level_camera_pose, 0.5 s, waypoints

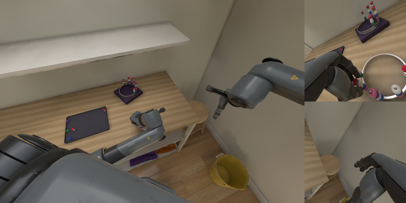R 306 427 309, 0 100 0, 61 0 79, 96, tips 17 -13 122, 29 106 123, 6 107 125, -18 107 121. L -71 636 341, 0 100 1, 79 0 -62, 20, tips 16 -28 124, 25 -65 125, 6 -64 124, -13 -40 66. Camera 1500, 0 78 63, 100 0 0
R576607327500600500561500579096t500500500i500500500m500500500r500500500 L482659335500600501579500438020t500500500i500500500m500500500r500500500

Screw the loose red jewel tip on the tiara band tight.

L482659335500600501578500438005t500492500i499510500m500507501
